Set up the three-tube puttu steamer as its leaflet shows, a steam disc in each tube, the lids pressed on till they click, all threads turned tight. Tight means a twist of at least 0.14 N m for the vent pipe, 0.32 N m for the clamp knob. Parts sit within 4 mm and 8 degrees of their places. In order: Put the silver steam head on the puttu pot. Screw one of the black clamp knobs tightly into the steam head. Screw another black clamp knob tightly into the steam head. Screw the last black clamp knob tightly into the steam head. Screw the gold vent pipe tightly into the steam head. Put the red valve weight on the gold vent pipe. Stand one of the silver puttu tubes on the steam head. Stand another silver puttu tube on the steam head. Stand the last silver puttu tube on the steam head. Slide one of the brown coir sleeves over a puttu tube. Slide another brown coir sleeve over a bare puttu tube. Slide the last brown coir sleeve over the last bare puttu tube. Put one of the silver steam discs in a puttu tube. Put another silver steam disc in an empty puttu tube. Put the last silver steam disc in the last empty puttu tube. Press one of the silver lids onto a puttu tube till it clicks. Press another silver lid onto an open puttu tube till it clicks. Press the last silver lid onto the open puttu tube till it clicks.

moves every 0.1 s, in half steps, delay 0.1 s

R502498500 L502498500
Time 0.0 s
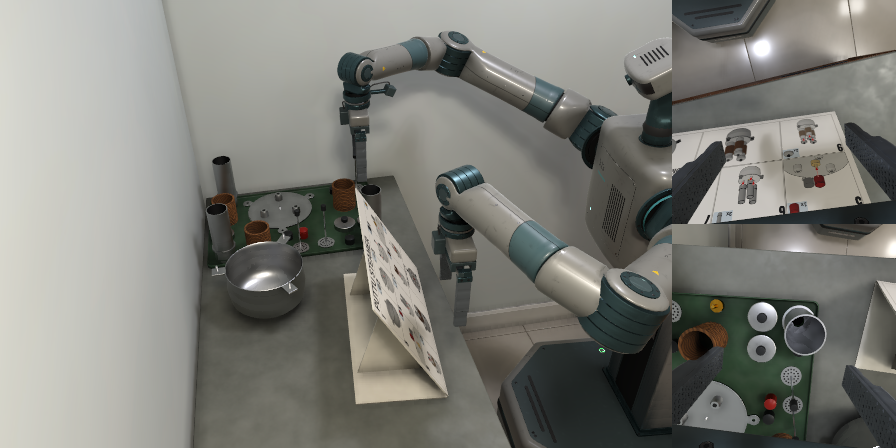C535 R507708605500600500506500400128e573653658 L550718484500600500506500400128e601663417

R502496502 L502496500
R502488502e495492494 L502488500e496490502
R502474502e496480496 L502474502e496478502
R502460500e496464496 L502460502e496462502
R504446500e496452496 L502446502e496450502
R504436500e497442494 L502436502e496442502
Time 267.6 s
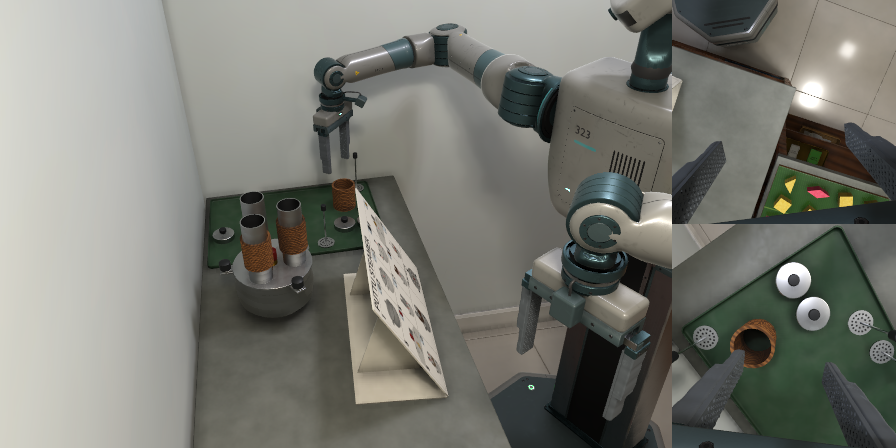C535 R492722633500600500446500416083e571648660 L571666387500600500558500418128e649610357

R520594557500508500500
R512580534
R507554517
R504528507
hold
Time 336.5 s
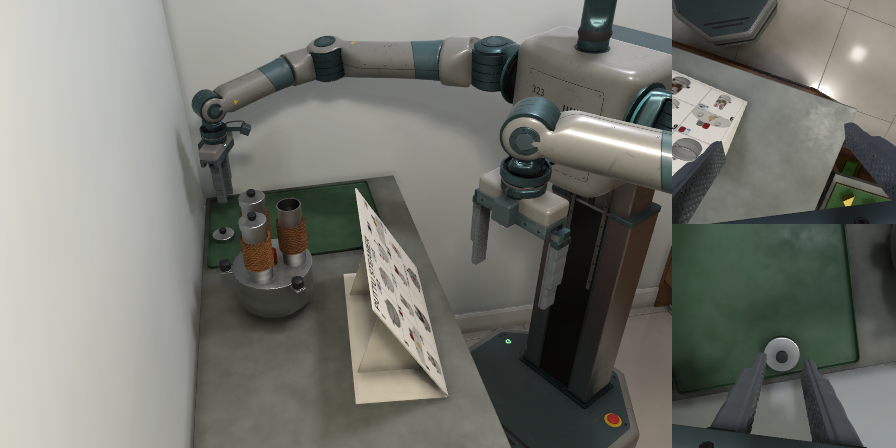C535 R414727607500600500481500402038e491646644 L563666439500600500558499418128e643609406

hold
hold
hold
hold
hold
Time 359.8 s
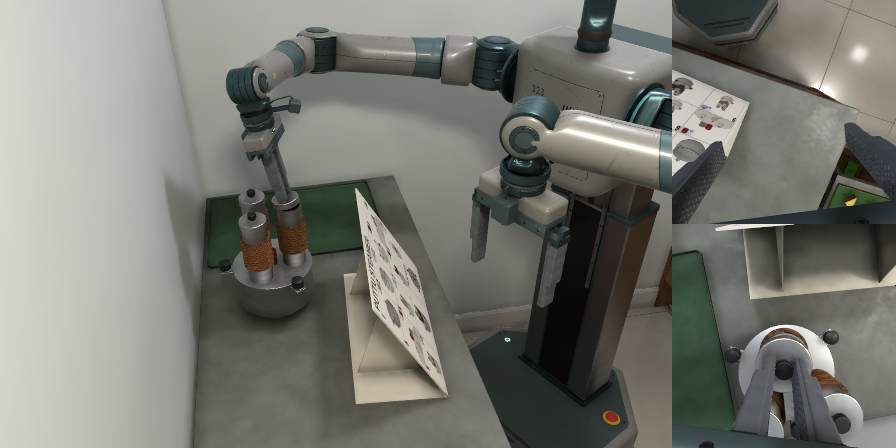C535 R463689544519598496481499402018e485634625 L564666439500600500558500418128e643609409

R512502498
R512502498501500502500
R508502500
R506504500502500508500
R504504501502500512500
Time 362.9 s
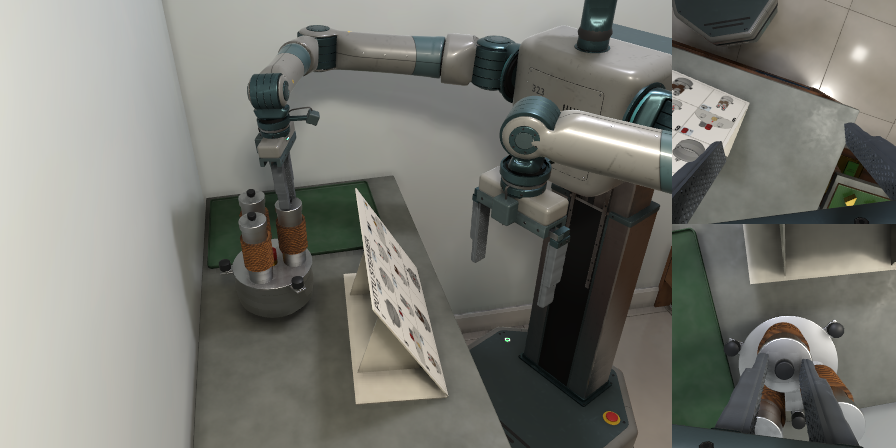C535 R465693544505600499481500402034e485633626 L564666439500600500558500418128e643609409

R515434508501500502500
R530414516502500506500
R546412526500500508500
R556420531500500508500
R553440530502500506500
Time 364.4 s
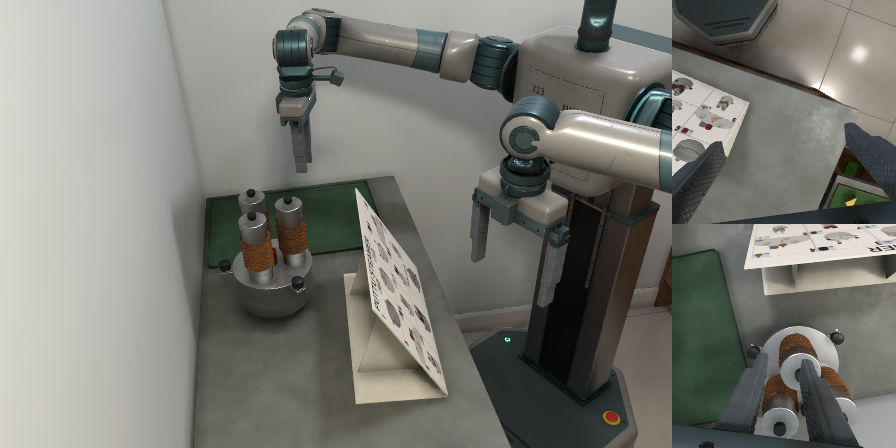C535 R476673549500600499481499402034e487624632 L564666439500600500558500418128e643609409

hold
hold
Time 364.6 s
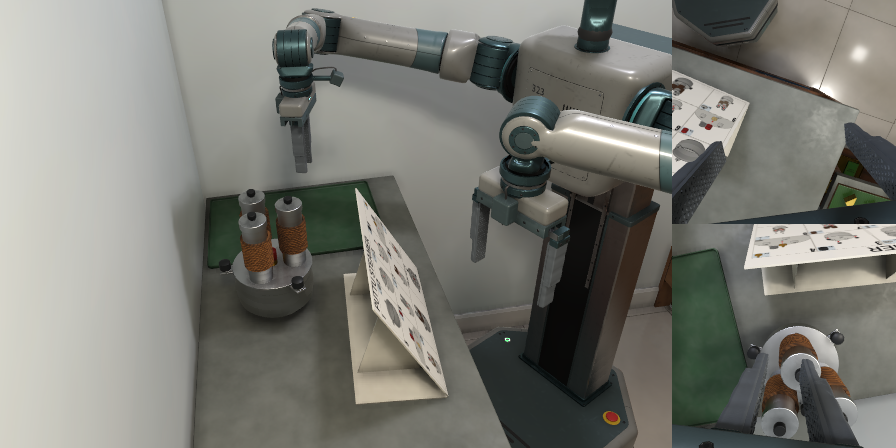C535 R476673549500600499481499402034e487624632 L564666439500600500558500418128e643609409

hold
hold
hold
hold
R502498501
done
